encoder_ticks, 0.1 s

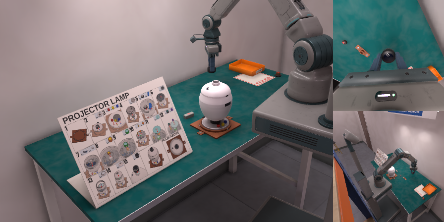R joints 27 45 14 95 -16 42 -48, 584 -163 119, 0 -1 -100, 69 -73 0, 39. Torso joints 589. Base. Camera -319 1230 790, 58 -66 -48, -77 -63 -5
2356,2564,2208,3131,1867,2520,1496,39,589,0,0,2048

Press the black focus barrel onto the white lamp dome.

2374,2482,2283,3242,1824,2514,1344,36,589,0,0,2048
